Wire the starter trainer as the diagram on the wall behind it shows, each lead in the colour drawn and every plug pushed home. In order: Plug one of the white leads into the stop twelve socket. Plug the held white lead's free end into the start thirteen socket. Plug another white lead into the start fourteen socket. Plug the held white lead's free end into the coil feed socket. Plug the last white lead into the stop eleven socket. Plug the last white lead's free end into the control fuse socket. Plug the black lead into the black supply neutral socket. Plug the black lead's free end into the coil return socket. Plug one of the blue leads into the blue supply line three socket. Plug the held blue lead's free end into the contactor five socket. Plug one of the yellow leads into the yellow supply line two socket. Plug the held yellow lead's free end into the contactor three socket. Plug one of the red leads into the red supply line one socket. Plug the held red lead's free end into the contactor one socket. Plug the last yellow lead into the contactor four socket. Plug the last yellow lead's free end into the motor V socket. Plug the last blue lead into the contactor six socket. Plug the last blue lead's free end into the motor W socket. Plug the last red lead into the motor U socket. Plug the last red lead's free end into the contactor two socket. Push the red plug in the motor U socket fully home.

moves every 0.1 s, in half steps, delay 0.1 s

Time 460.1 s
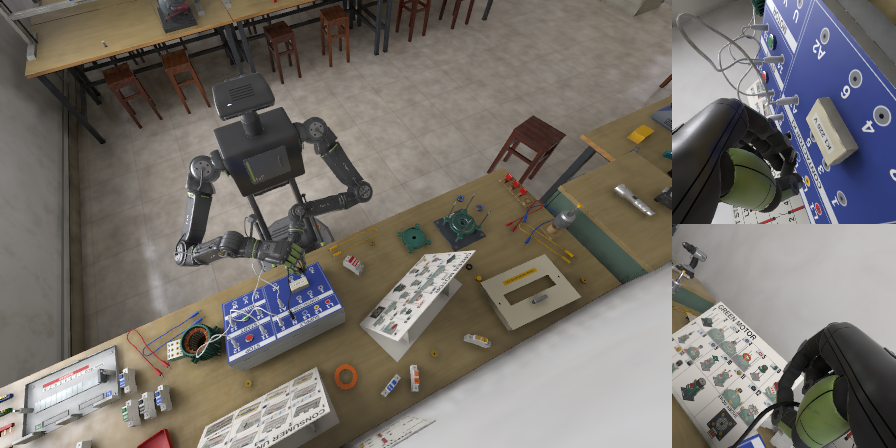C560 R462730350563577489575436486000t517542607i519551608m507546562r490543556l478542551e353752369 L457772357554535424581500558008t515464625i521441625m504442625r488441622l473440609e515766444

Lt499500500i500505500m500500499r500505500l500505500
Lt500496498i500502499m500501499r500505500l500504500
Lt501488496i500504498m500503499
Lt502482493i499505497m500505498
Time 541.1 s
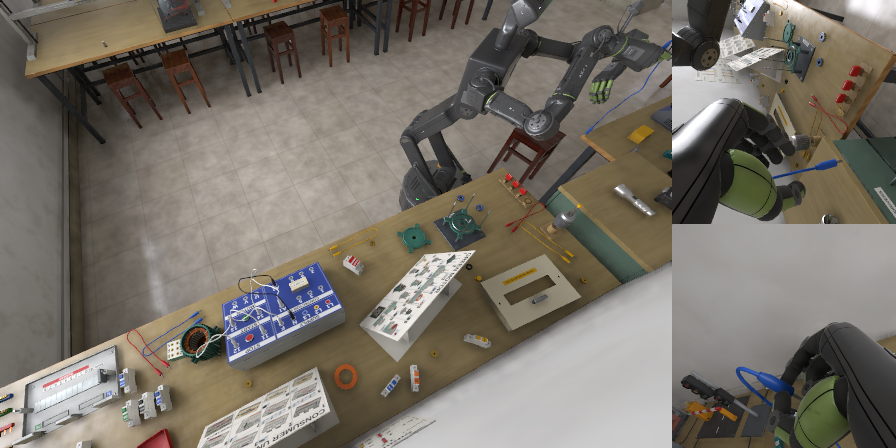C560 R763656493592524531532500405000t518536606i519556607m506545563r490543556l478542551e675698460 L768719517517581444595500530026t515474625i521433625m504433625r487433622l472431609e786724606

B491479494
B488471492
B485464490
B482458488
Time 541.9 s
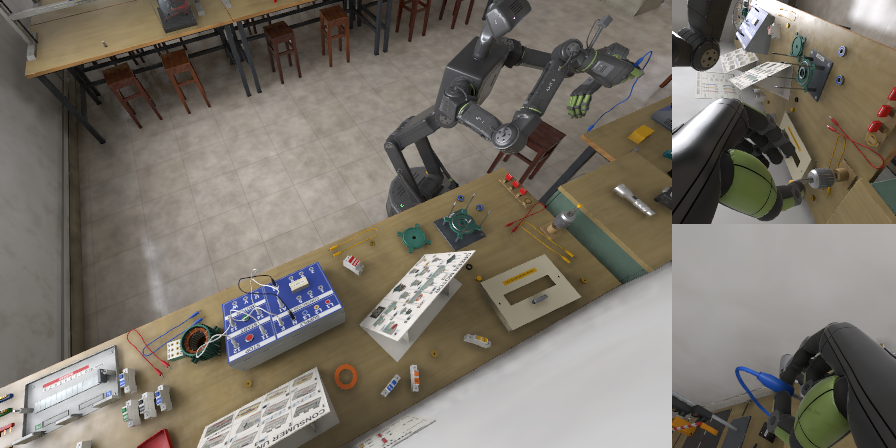C560 R725656469594524525526500403000t518536606i519556607m506545563r490543556l478542551e635698442 L732719493514581443597500524026t515474625i521433625m504433625r487433622l472431609e755724580

B473437481
B472435481
B471434481
B471435481
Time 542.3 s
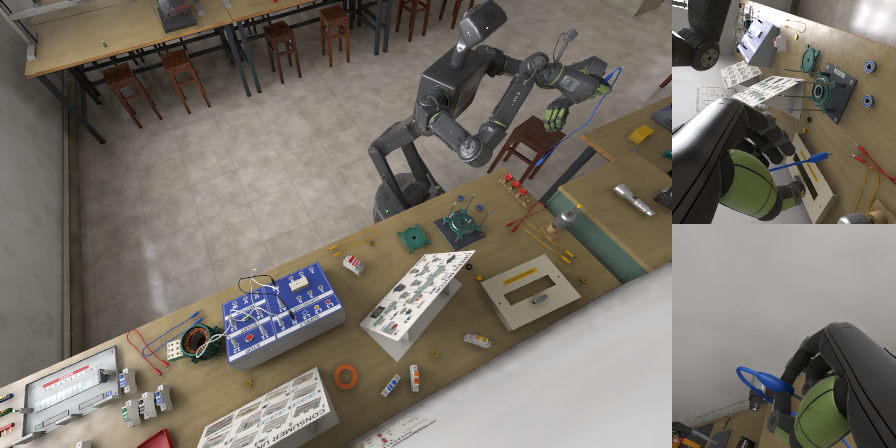C560 R692656450595524520520500402000t518536606i519556607m506545563r490543556l478542551e601698429 L700719474511581443598500518026t515474625i521433625m504433625r487433622l472431609e729724560

B471436481
B472437482
B474439483
B476443483
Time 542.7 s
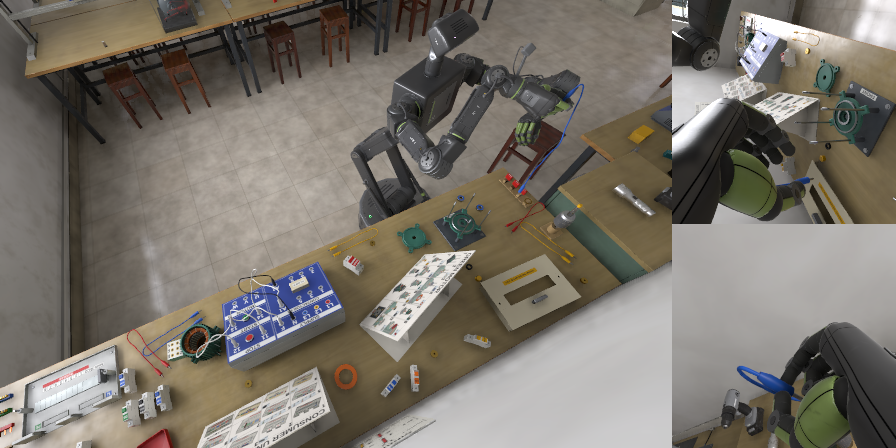C560 R658656435596524515515500401000t518536606i519556607m506545563r490543556l478542551e567698418 L668719458508581442599500513026t515474625i521433625m504433625r487433622l472431609e702724542

B477448484
B479453486
B482458488
B484464490
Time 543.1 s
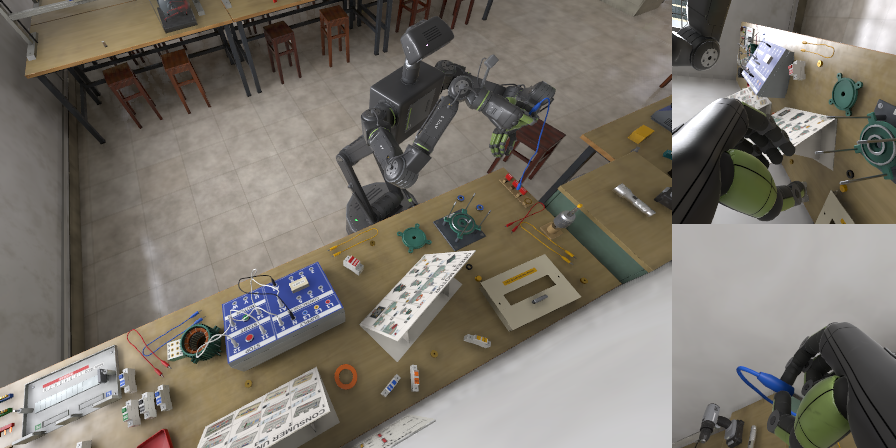C560 R632656424597524511511500401000t518536606i519556607m506545563r490543556l478542551e541698412 L643719447505581442600500509026t515474625i521433625m504433625r487433622l472431609e681724530

B487470492
B491477494
B494485495
B497493498
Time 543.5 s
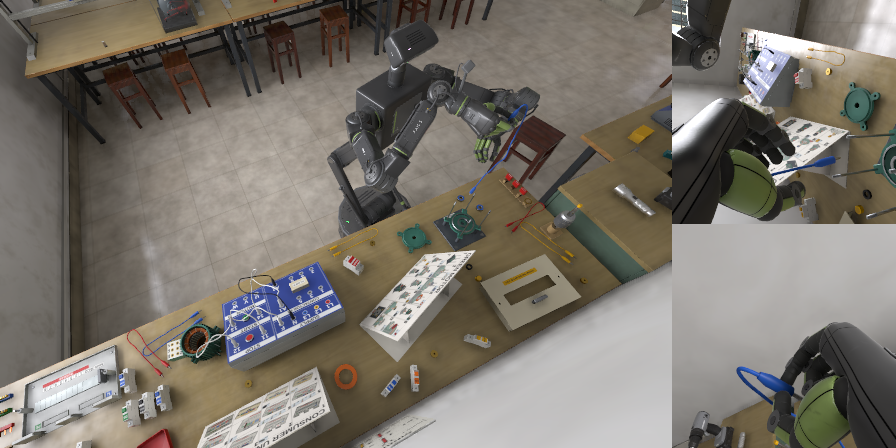C560 R619656418597524509509500400000t518536606i519556607m506545563r490543556l478542551e528698409 L630719441504581442600500507026t515474625i521433625m504433625r487433622l472431609e670724524

B499496499
B499493498
B498486496
B497479494
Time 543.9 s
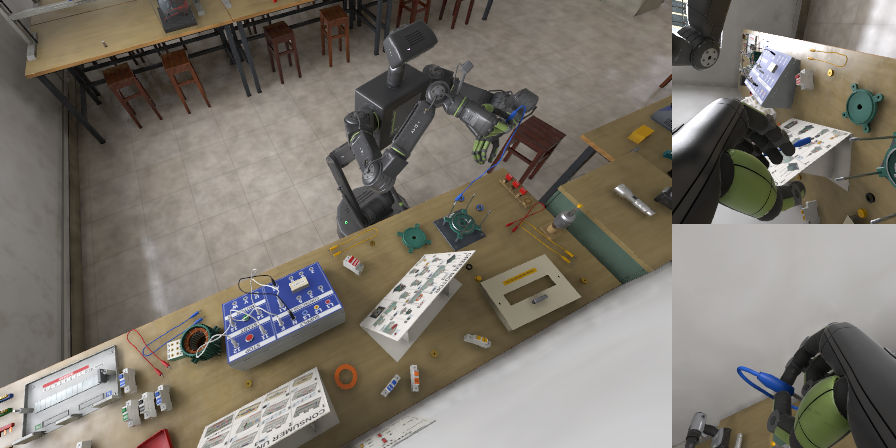C560 R618656418597525508508500400000t518536606i519556607m506545563r490543556l478542551e524698407 L629719440503581441600501506026t515474625i521433625m504433625r487433622l472431609e667724521

B496471493
B495465491
B494459489
B493454487
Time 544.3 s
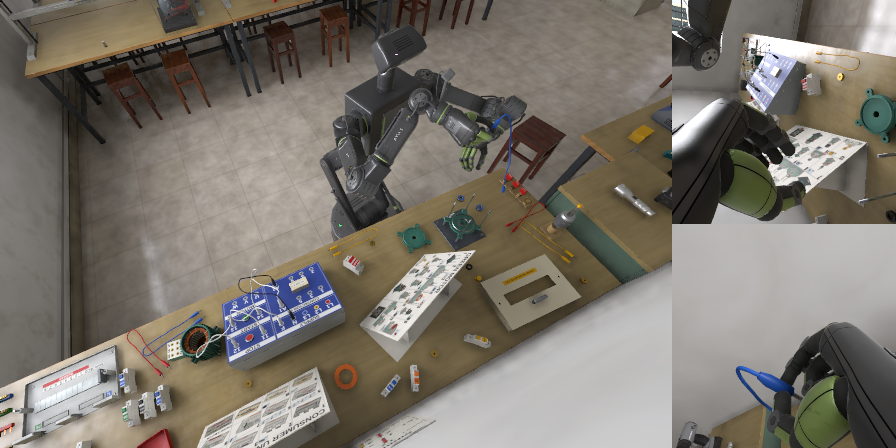C560 R601656407597524505505500400000t518536606i519556607m506545563r490543556l478542551e508698400 L613719430502581441600500503026t515474625i521433625m504433625r487433622l472431609e654724510

B493449487
B492445486
B491441485
B490438483
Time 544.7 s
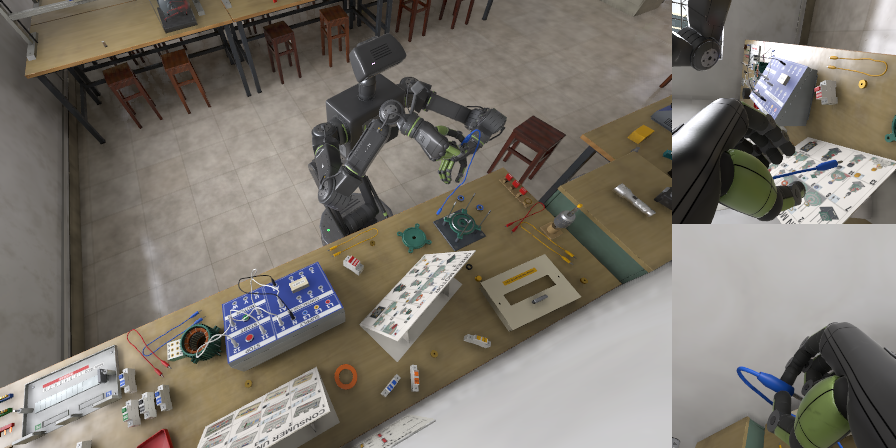C560 R576656393597524501501500400000t518536606i519556607m506545563r490543556l478542551e482698390 L589719415499581441600500499026t515474625i521433625m504433625r487433622l472431609e633724494

B490436483
B490435483
B490434483
B490434482
